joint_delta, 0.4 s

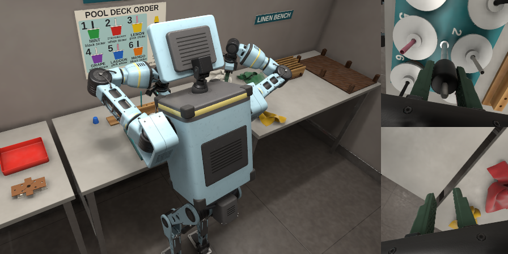R joints 137 85 -91 124 107 -110 -5, 334 -410 264, 0 0 -100, 74 -68 0, 26. L joints 130 18 -96 117 -74 82 3, 352 23 195, 0 0 -100, 100 -5 0, 31. Torso joints 456. Base. Camera -671 648 1086, 59 -49 -64, -58 -81 9

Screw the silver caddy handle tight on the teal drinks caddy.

R497501498500498502499500 L453505543501472538003488 T501 B500500500
